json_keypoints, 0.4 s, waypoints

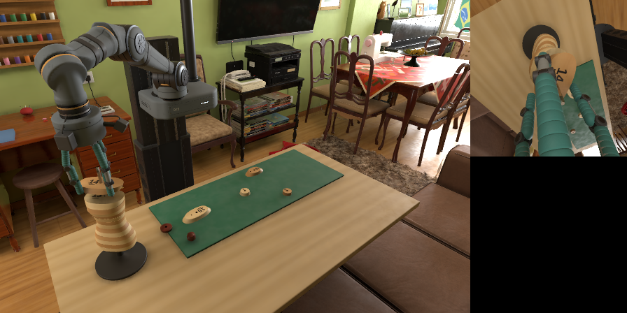R 504 -412 1087, -5 4 -100, -95 -32 3, 76. Base. Camera 1224 -502 1526, -71 51 -49, 58 81 -1
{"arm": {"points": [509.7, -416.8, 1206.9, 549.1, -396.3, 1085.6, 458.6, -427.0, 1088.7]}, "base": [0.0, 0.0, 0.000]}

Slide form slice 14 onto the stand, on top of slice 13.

{"arm": {"points": [509.0, -414.9, 1179.0, 556.3, -393.7, 1057.4, 451.3, -429.6, 1060.9]}}
